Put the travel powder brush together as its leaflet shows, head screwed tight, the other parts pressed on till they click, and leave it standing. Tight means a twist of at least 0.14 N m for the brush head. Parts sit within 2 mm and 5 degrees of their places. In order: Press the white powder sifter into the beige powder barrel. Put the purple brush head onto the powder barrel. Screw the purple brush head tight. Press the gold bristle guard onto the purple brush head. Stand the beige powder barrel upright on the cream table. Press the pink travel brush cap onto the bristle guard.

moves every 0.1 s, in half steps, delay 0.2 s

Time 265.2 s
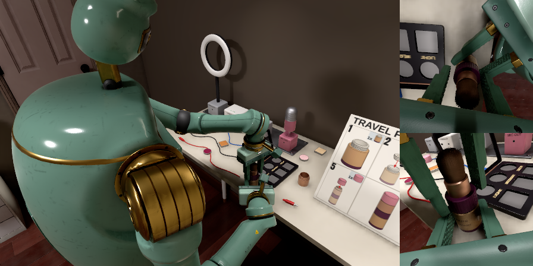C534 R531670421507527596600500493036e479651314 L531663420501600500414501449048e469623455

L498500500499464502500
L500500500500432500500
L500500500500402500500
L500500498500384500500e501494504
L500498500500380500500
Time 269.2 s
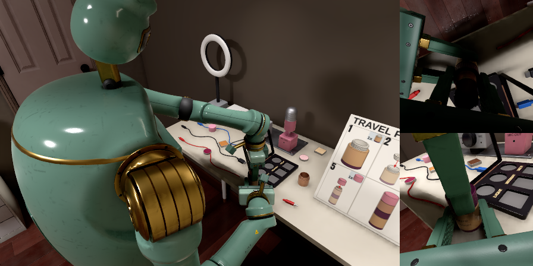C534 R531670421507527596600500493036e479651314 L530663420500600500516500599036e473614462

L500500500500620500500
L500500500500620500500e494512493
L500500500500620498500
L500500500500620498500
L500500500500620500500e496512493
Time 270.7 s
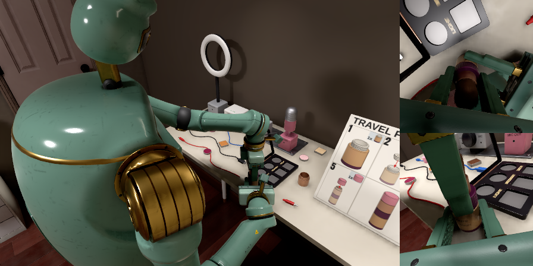C534 R531670421507527596600500493036e479651314 L530663420500600500492500400036e470621457

L500500500500536500500
L500500500500530500500
L500500500500524500500
L500500500500516500500
hold
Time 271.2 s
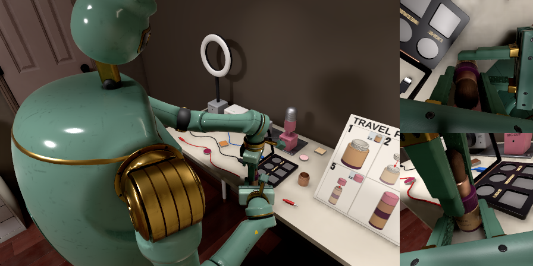C534 R531670421508527596600500492036e478651314 L530663420500600500456500410036e470622456

hold
L500500500500502500524
hold
hold
hold
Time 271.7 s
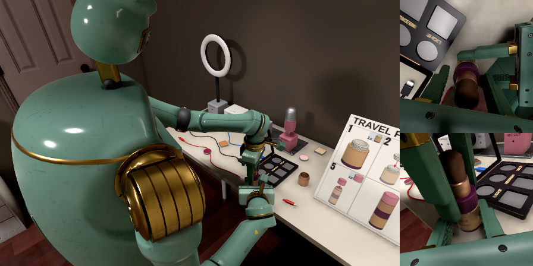C534 R531670421507527596600500493036e479651314 L531663420500600500452500412060e470622456

L498492499
L498466500
L500438500500498500500
L495420497499490504500
L492420494498476509500
L499446494499454511500
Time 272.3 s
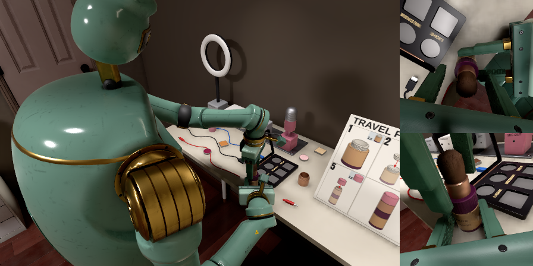C534 R531670421507527596600500493036e479651314 L530657419500600500452500412060e472618459

L507474496501432512500e525456502
L518490499504418509500e525466492
L528494503510414506500
L533496506510412506500
L533498506510412506500
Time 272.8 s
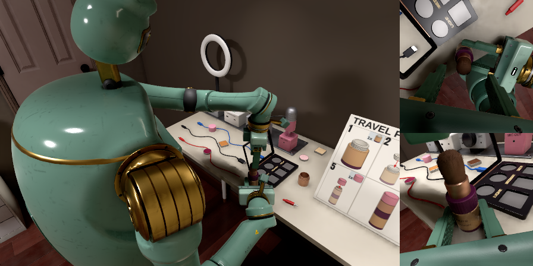C534 R531670421507527596600500493036e479651314 L531645418493600499497499400060e479604462

L534498506506412509500
L536498503504412509500
L538498503500412508500
L539496500495414505500
L541496500490414502500
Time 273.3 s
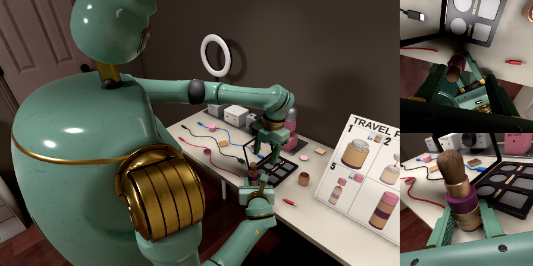C534 R531670421507527596600500493036e479651314 L541644420486599498571508430060e486594457

L546496501488414501500
L548498500487416497500
L549498498486416493500
L549504500483416490500
L552508501482416486500
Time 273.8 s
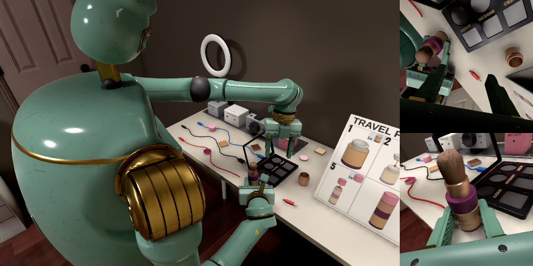C534 R531670420507527596600500493036e479651314 L553643420494597478599508508060e488592455

L552514503482416480500
L550522504482420478500
L544540503486432477500
L537556501491448480500
L524554498495470487500
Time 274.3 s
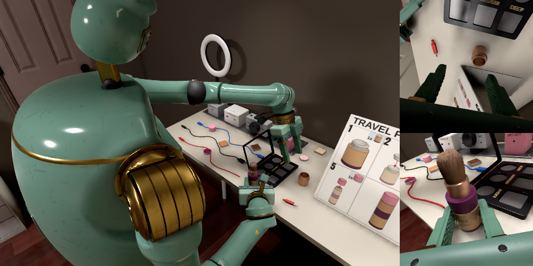C534 R531670420507527596600500493036e479651314 L567648421529591471567502574060e482599460

L512542497499486494500
L504524499
hold
hold
hold
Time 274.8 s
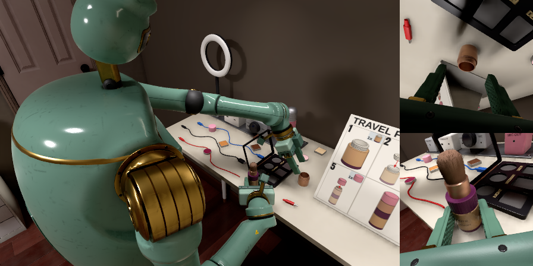C534 R531670420507527596600500493036e479651314 L572658421541588475551500586060e481605458

L509522494
L519544487
L521554484
L517550487
L512540491
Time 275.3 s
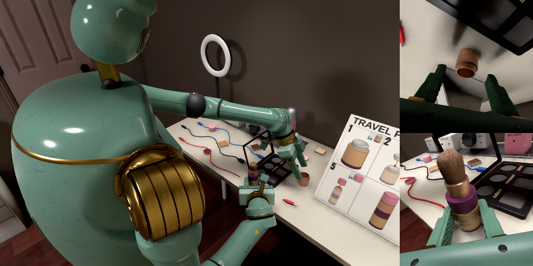C534 R531670420507527596600500493036e479651314 L575666419541588475552500586060e483607451

L509530494
hold
L502504500
hold
hold
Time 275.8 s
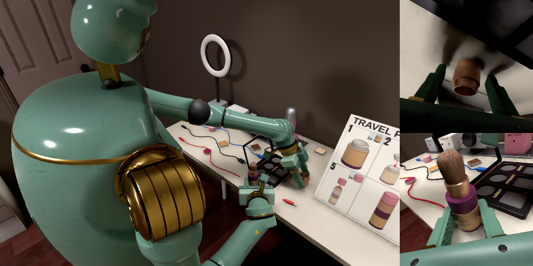C534 R531670420507527596600500493036e479651314 L577672418541588475552500586060e485608445

L500498498500500500460
L498500500500500500460
L498500500500500500460
L500500500500500500490
L500496500500500500490
L498476500500500500490
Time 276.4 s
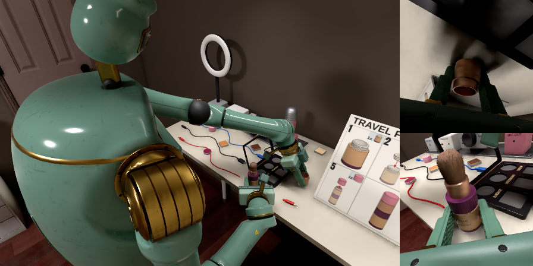C534 R531670420507527596600500493036e479651314 L577672418541588475552500586037e485609445

L494454500
L476444502500494500500
L449444503498488500500
L420438504498484500500
L402432503498480500500
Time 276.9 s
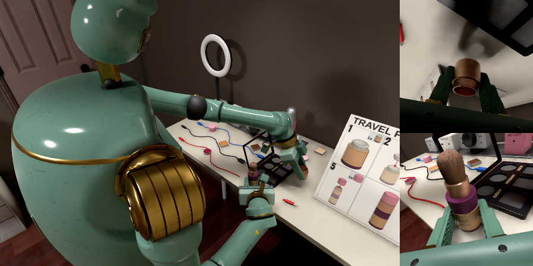C534 R531670420507527596600500493036e479651314 L572661418543587477548500588037e481607456

L391430503500478502500e447476584
L389432504499478502500
L392434505499478502500
L398442506499478502500
L418462502500482502500
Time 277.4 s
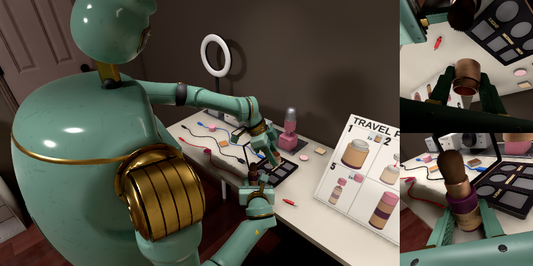C534 R531670420507527596600500493036e479651314 L544643419547587485529500596037e467602477

L443488502501488504500
L471518501
L490536501500498502500
L498528499
L500510498
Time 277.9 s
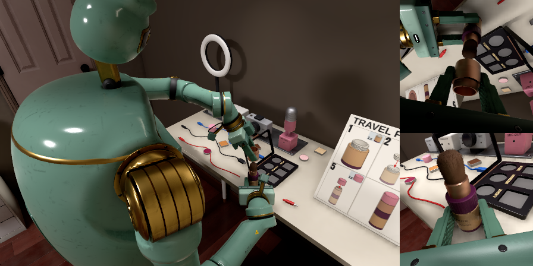C534 R531670420507527596600500493036e479651314 L531641419547588490520500598037e462600482

hold
L500500500
hold
hold
L500500500
hold
hold
L500500500
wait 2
L500502500
L502506500
L502510500
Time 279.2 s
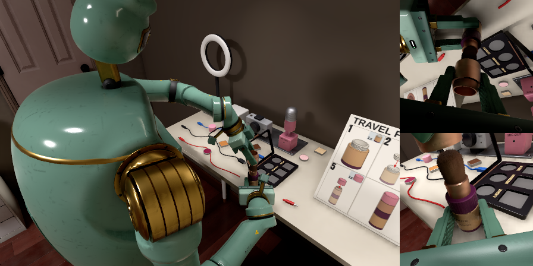C534 R531670420507527596600500493036e479651314 L531644419547588490520500598037e461603481

L502512500500500502500
L501512498501500504500
L501512498501500506500
L500510500501500506500
L500510502501500504500
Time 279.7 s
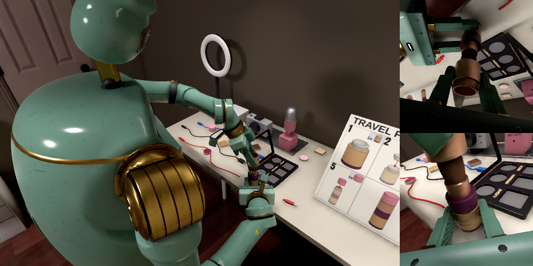C534 R531670420507527596600500493036e479651314 L532647419546588491520500598037e461604480

L500512500501500504500
L500512498
L502510500
L502510500499500502500
L500510500
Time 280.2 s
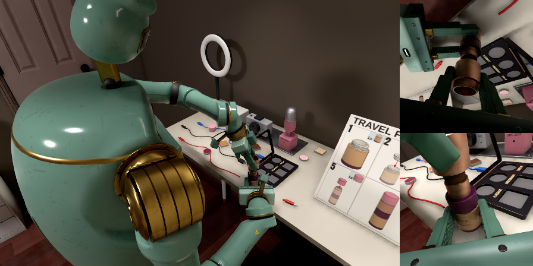C534 R531670420507527596600500493036e479651314 L532650419542590492520500598037e462604479

L500512500
L500512500
L500510500501500496500
L498508500499500490500
L496508501498500490500
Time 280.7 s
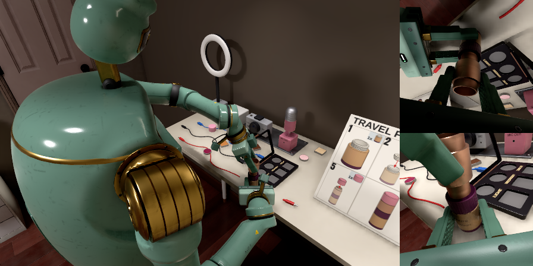C534 R531670420507527596600500493036e479651314 L532653419541591491520501598037e462606478

L496508501498500492500
L498508500
L500510498
L500508498
L500504500
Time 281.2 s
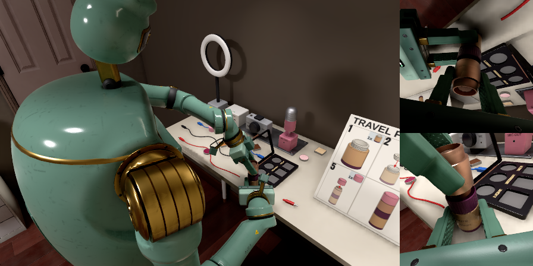C534 R531670420507527596600500493036e479651314 L532655419547588490520500598037e458609479

hold
hold
hold
L500504498
L500508498
L500510500
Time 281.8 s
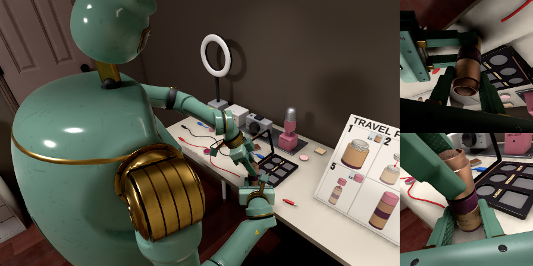C534 R531670420507527596600500493036e479651314 L532657419547588490520500598037e458610479

L500514500
L502518500
L502522500
L502524500
hold
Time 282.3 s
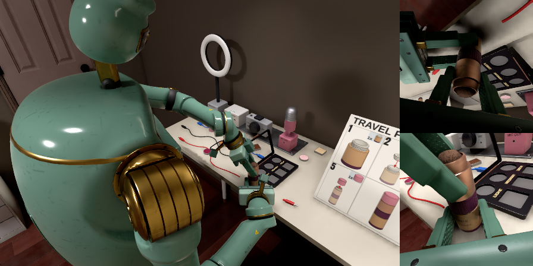C534 R531670420507527596600500493036e479651314 L532657419548587490520500598037e458610479

L502518500
L500514500
L500510500
L498504500
L498500500
L498496500
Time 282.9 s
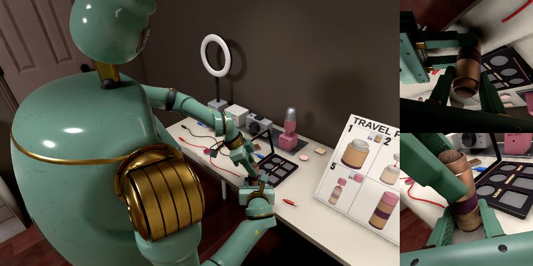C534 R531670420507527596600500493036e479651314 L532657419548587490520500598037e458610479

hold
hold
L498496499500500500523
hold
hold
hold
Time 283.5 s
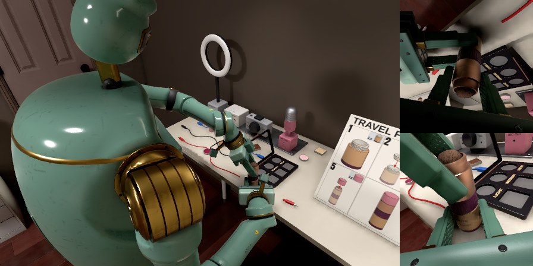C534 R531670421507527596600500493036e479651314 L532657419548587490520500598054e458610479

L500498500
L492476502
L483452504
L466450513498494500500
L453462525499486502500
L430478541500474502500
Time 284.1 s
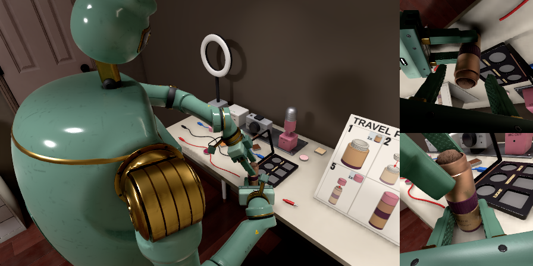C534 R531670421507527596600500493036e479651314 L530652420548587490520500598060e458608480

L410490558500464502500
L406498578500458502500
L417502594500458502500
L430502607500456502500
L439502615499456504500
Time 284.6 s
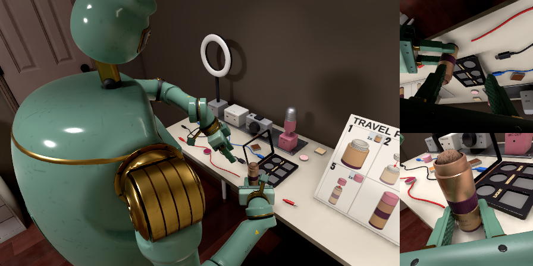C534 R531670420507527596600500493036e479651314 L509646434548588504491501600060e438602492

L446502619499456504500
L452502620500458502500
L457502623500458502500
L463504623500458502500
L472506625500456502500
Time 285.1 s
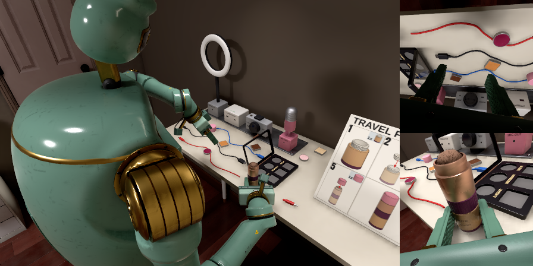C534 R531670420507527596600500493036e479651314 L495647461543588519458501591060e417594497

L482508622500456502500
L498510622500458502500e492484502
L516516620500458502500
L527534607500464500500
L530552585500470500500
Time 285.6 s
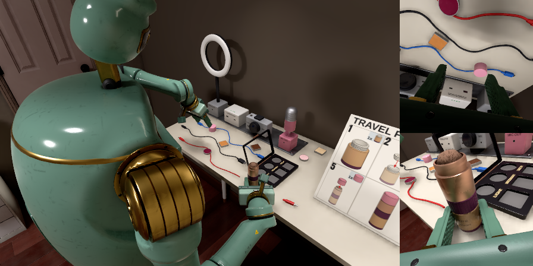C534 R531670420507527596600500493036e479651314 L489648494531589533426501567060e404586498

L522554554500482500500
L513544526500492500500
L506526507
hold
hold
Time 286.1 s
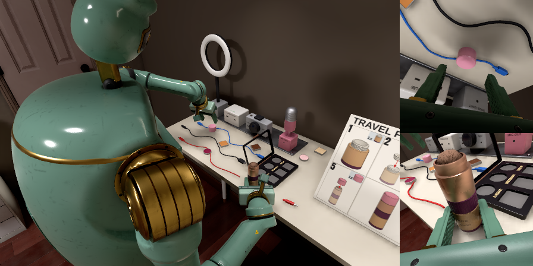C534 R531670420507527596600500493036e479651314 L494660514522590538413501549060e413592498

hold
L500500500
hold
L503508503
L507526513
L511540518
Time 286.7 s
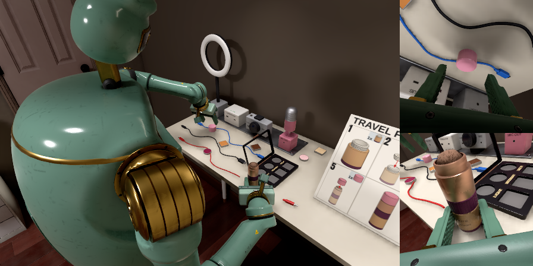C534 R531670420507527596600500493036e479651314 L495661514522590538413501549060e413593497

L511544518
L507538513
L504528509
L503516505
hold
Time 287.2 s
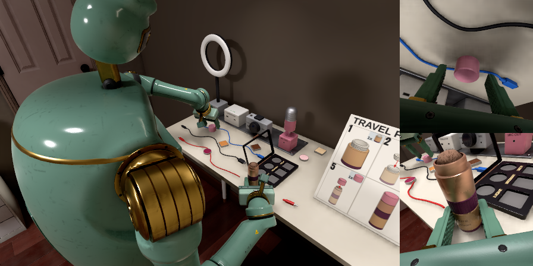C534 R531670420507527596600500493036e479651314 L497671518522590538413501549060e417597496

hold
hold
L500500500500500500460
L500500500500500500460
L500500500500500500460
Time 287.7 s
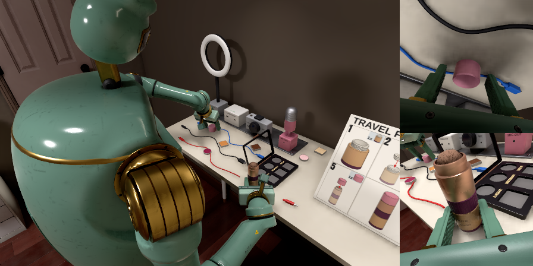C534 R531670420507527596600500493036e479651314 L498672518522590538413501549060e418598496

L500500500500500500490
L500488498500500500490
L500466498500500500490
L505448486500504500500
L515444461500512500500
